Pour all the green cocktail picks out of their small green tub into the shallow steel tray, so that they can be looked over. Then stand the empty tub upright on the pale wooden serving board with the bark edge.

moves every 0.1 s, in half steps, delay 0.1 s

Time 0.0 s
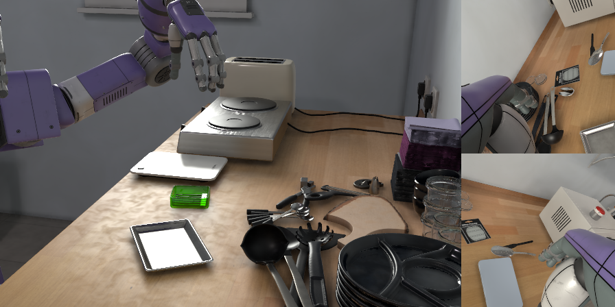C519 R419537422500600500554500416096t515488623i521606624m504606625r487607622e345526416 L479548488500600500446500584096t515512623i521394624m504394625r487393622e455551560

hold
R500498500
R500494500 L500502500
R500488500e498488502 Le504502500
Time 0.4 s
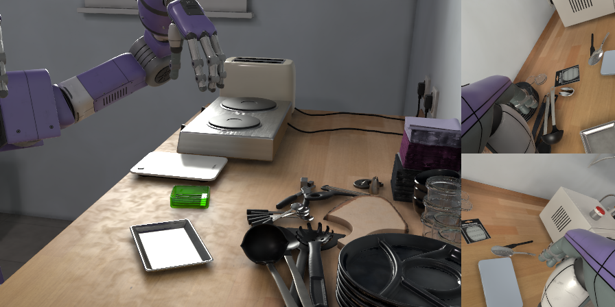C519 R419537422500600500554500416096t515488623i521606624m504606625r487607622e346526417 L479548488500600500446500584096t515512623i521394624m504394625r487393622e455551560

R500484502e496480502 Le506500503
R500480502e496476502 Le508500503
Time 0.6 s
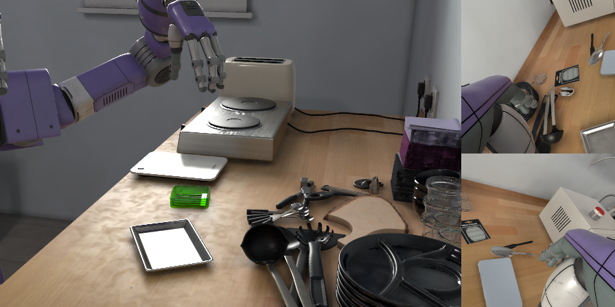C519 R419535422500600500554500416096t515488623i521606624m504606625r487607622e345524417 L479548488500600500446500584096t515512623i521394624m504394625r487393622e455551561

R500476500e498474504 Le508502501
R500470500e497470506 Le510504499
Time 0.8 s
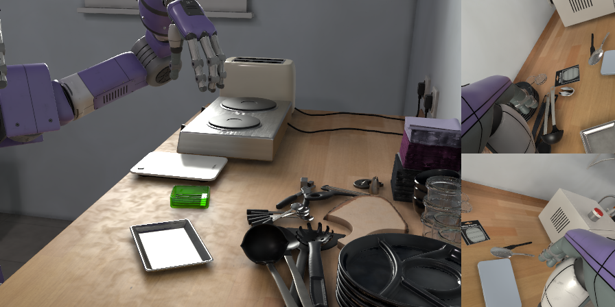C519 R419533423500600500554500416096t515488623i521606624m504606625r487607622e345521417 L479548488500600500446500584096t515512623i521394624m504394625r487393622e456551561

R500466500e497466506 Le512506497
R500462500e495464506 L502502500e514508495
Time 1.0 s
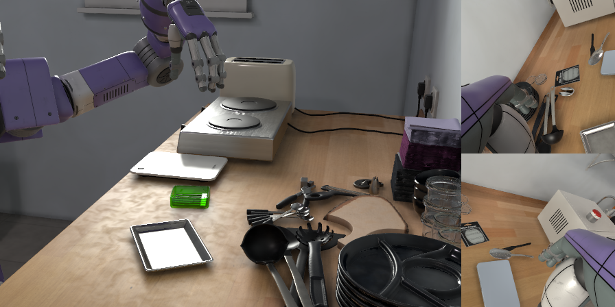C519 R419529423500600500554500416096t515488623i521606624m504606625r487607622e345517418 L479548488500600500446500584096t515512623i521394624m504394625r487393622e457552561

R500458500e495460508 Le515510493
R500458502498500500500e495458508 Le515514487
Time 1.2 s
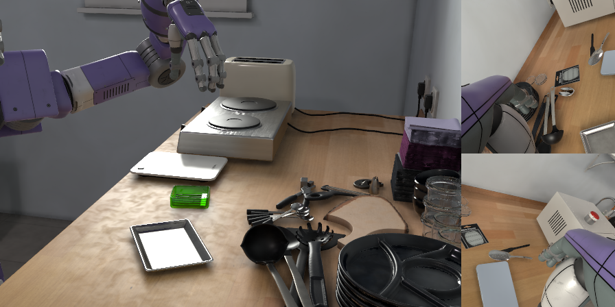C519 R419525422500600500554500416096t515488623i521606624m504606625r487607622e344513419 L480548488500600500446500584096t515512623i521394624m504394625r487393622e459553560

R500456502e495456508 L500502498e518518481
R500454500e495454508 Le516522475
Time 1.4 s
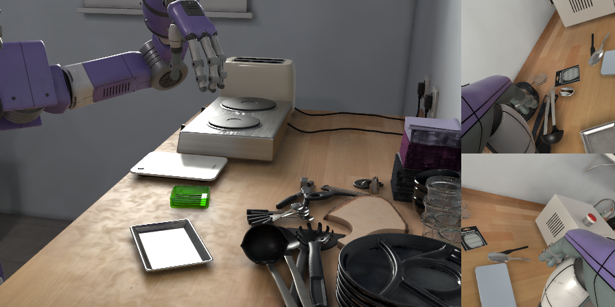C519 R419522423500600500554500416096t515488623i521606624m504606625r487607622e344511420 L480548488500600500446500584096t515512623i521394624m504394625r487393622e460554559

R500454500e493452507 Le514524473
R500456500e493452509 L500502500e508522473
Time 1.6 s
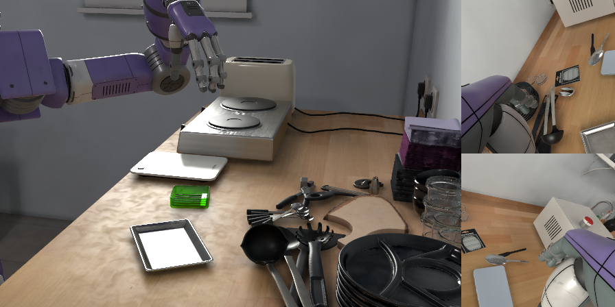C519 R418516423500600499554499416096t515488623i521606624m504606625r487607622e344506421 L480548488500600500446500584096t515512623i521394624m504394625r487393622e462556557

R500454500e493452509 Le504516474
R498458500e493454509 Le498512480
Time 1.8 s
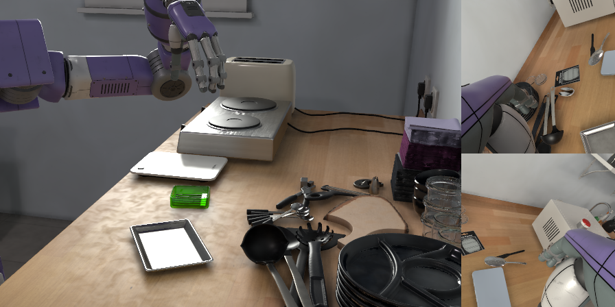C519 R418511423500600499554499416096t515488623i521606624m504606625r487607622e343498422 L480548488500600500446500584096t515512623i521394624m504394625r487393622e463560552

R498460500e491456509 Le493506485
R500464500e493460509 Le491504491
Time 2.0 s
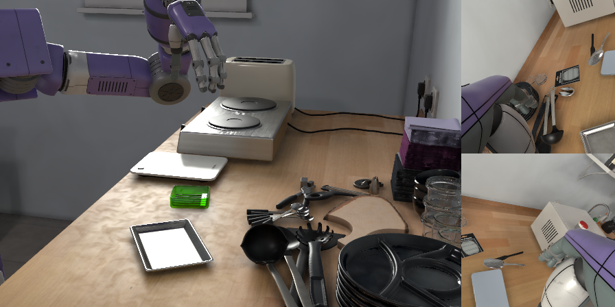C519 R418506423500600499554499416096t515488623i521606624m504606625r487607622e342493423 L480548488500600500446500584096t515512623i521394624m504394625r487393622e462561551

R502464500e493462509 Le488500495
R502470500e495466510 L500498500e488498497
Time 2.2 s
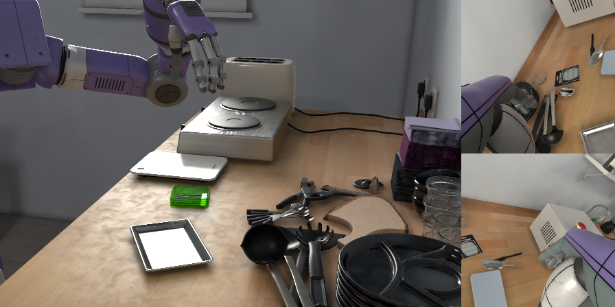C519 R418502423500600499554499416096t515488623i521606624m504606625r487607622e342489424 L479548488500600500446500584096t515512623i521394624m504394625r487393622e461561550

R500478498e495474508 Le490496499
R500482498e495480508 Le492496499
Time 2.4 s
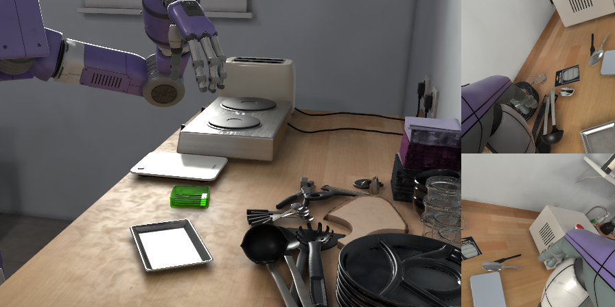C519 R418499423500600499554499416096t515488623i521606624m504606625r487607622e341486425 L480548488500600500446500584096t515512623i521394624m504394625r487393622e460560550

R500486498e497484506 L498498500
R502490500e497488506 L498496502
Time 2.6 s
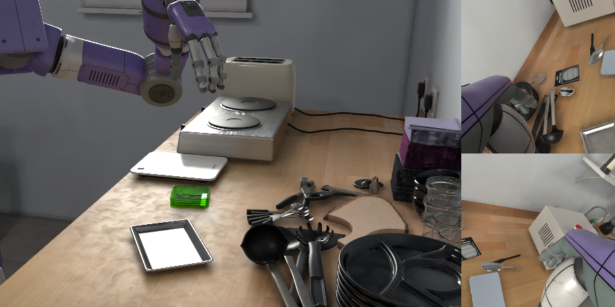C519 R418497422500600499553499416096t515488623i521606624m504606625r487607622e341485426 L480548488500600500446500584096t515512623i521394624m504394625r487393622e459560550

R502498498502500500500
hold
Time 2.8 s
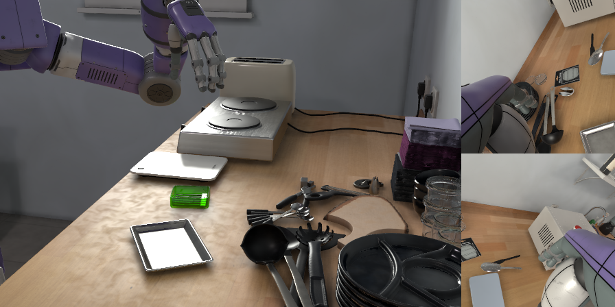C519 R419497422500600499554499416096t515488623i521606624m504606625r487607622e341484426 L479548488500600500446500584096t515512623i521394624m504394625r487393622e459560550

hold
hold
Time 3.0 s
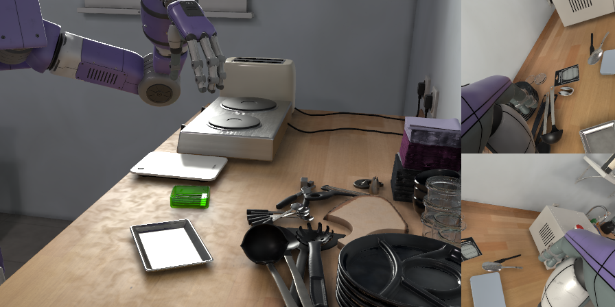C519 R419497422500600500554501416096t515488623i521606624m504606625r487607622e341484426 L479548488500600500446500584096t515512623i521394624m504394625r487393622e459560550

hold
hold
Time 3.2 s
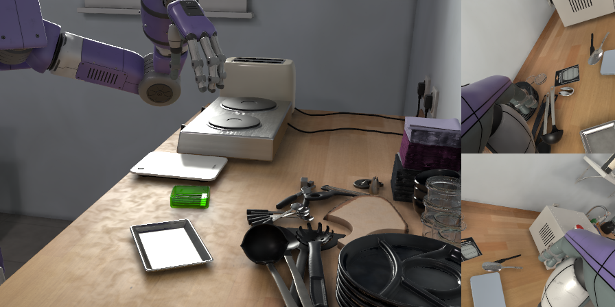C519 R419497422500600500554500416096t515488623i521606624m504606625r487607622e341484426 L479548488500600500446500584096t515512623i521394624m504394625r487393622e459560550

L500500498
L500506496500504500500
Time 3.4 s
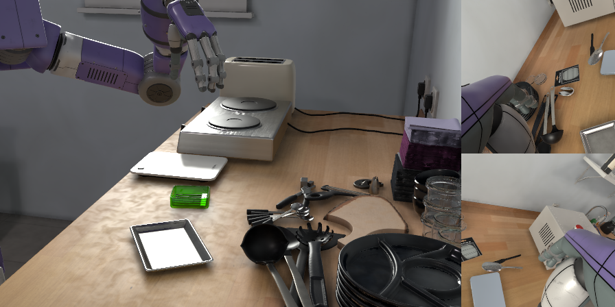C519 R419497422500600500554500416096t515488623i521606624m504606625r487607622e341484426 L479548488500600500446500584096t515512623i521394624m504394625r487393622e459560550

L499518492498510498500
L495530488498514498500e490522503
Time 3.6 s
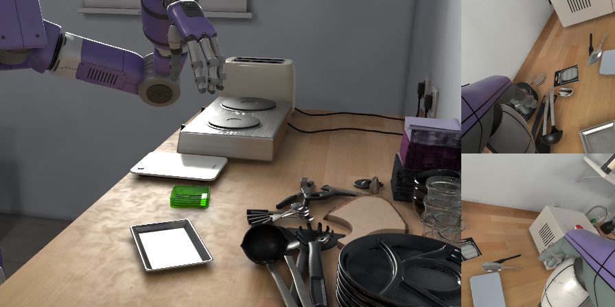C519 R419497422500600500554500416096t515488623i521606624m504606625r487607622e341484426 L479550487500600500449500586096t515512623i521394624m504394625r487393622e458562550

L493540483498518498500e485528509
L491550483496524498500e479540510
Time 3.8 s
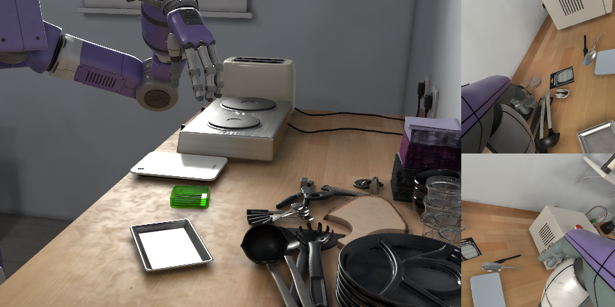C519 R419497422500600500554500416096t515488623i521606624m504606625r487607622e341484426 L479554485501600499455501589096t515512623i521394624m504394625r487393622e457565551

L487562483494528495500e471552512
R500500500 L485570485492528495500e462556517
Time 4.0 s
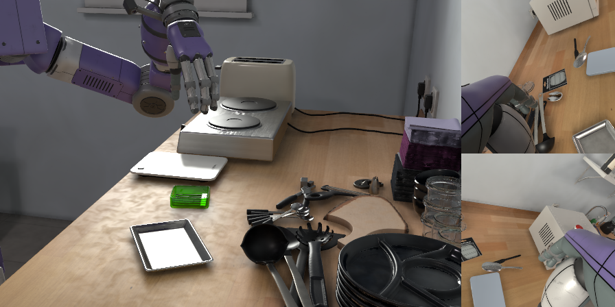C519 R419497422500600500554500416096t515488623i521606624m504606625r487607622e341484426 L477560484502600497464504593096t515512623i521394624m504394625r487393622e454570552

L483576490491528493500e454558524
L482580498491526491500e445558533
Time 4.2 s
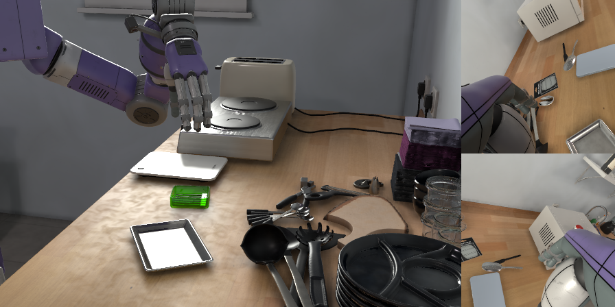C519 R419497422500600500554500416096t515488623i521606624m504606625r487607622e341484426 L476568482504600493474508596096t515512623i521394624m504394625r487393622e449576554

L481586506491524489500e434556540
L483586517489522487500e423550550
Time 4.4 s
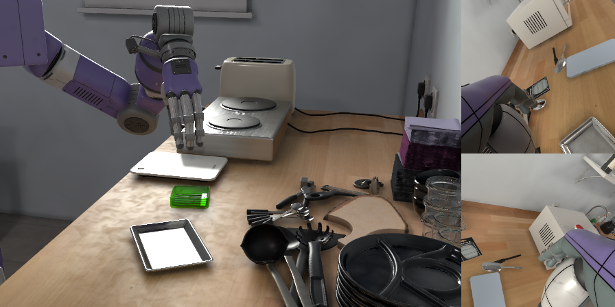C519 R419497422500600500554500416096t515488623i521606624m504606625r487607622e341484426 L474577482507599489483512598096t515512623i521394624m504394625r487393622e442582558

L481582529491518485500e417542555
L482578543493514483500e410532561
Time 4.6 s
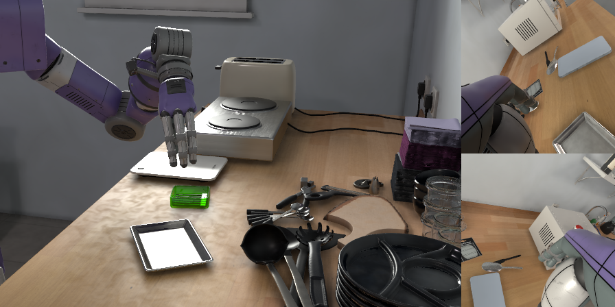C519 R419497422500600500554500416096t515488623i521606624m504606625r487607622e341484426 L473584484510598486489515598096t515512623i521394624m504394625r487393622e438585561

L483574553496510480500e406520566
L487568563498506476500e402508570
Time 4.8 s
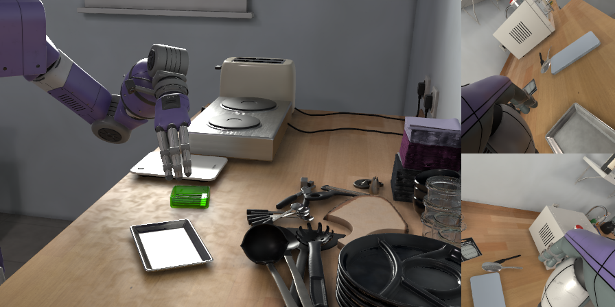C519 R419497422500600500554500416096t515488623i521606624m504606625r487607622e341484426 L471592489516597483495518598096t515512623i521394624m504394625r487393622e429588567

L488556571502504474500e402496566
L489546579506502474500e404484562
